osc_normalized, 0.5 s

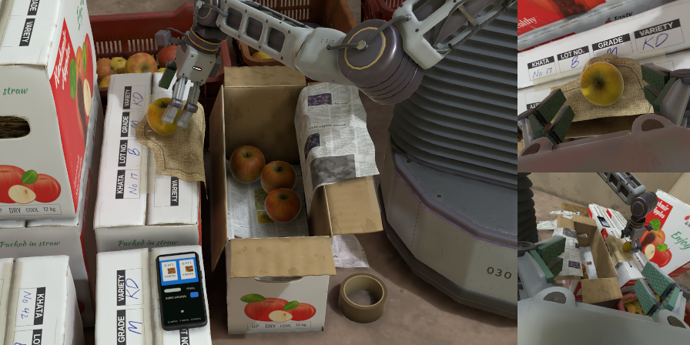R 503 -95 518, 3 94 -34, 99 2 13, 112. L 686 284 365, 35 27 -90, 48 -87 -8, 111. Camera 60 1478 1427, 25 -69 -68, -93 -36 1

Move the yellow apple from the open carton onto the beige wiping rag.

[0.000, 0.000, 0.000, 0.000, 0.000, 0.000, -1.00, -0.169, -0.096, 0.538, 0.010, -0.333, -0.007, -1.00]
